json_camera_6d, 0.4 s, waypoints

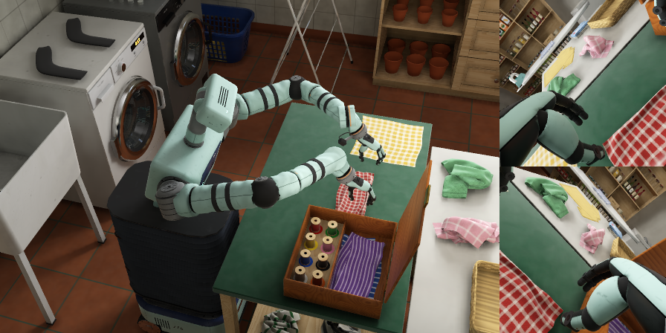R 377 112 1950, 7 71 70, 95 17 -26, 43, tips 13 11 105, 17 67 106, 4 67 106. L 438 -22 2082, 7 72 69, -95 -16 26, 43, tips 13 -11 105, 18 -67 106, 4 -67 106. Base. Camera 1550, -5 -72 -69
{"right": {"position": [0.377, 0.112, 1.950], "rotation": [0.307, -0.679, 0.667, 0.949, 0.169, -0.265], "gripper": 0.043, "thumb": [0.013, 0.011, 0.105], "index": [0.017, 0.067, 0.106], "middle": [0.004, 0.067, 0.106]}, "left": {"position": [0.438, -0.022, 2.082], "rotation": [-0.301, 0.675, -0.674, -0.951, -0.164, 0.261], "gripper": 0.043, "thumb": [0.013, -0.011, 0.105], "index": [0.018, -0.067, 0.106], "middle": [0.004, -0.067, 0.106]}, "base": [0.000, 0.000, 0.000]}

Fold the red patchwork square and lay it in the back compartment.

{"right": {"position": [0.386, 0.141, 1.972], "rotation": [0.307, -0.681, 0.665, 0.950, 0.175, -0.259], "gripper": 0.044, "thumb": [0.013, 0.011, 0.105], "index": [0.017, 0.068, 0.106], "middle": [0.004, 0.067, 0.106]}, "left": {"position": [0.447, 0.006, 2.104], "rotation": [-0.301, 0.674, -0.674, -0.952, -0.167, 0.258], "gripper": 0.043, "thumb": [0.013, -0.011, 0.104], "index": [0.018, -0.067, 0.106], "middle": [0.004, -0.067, 0.105]}, "base": [0.000, 0.000, 0.000]}
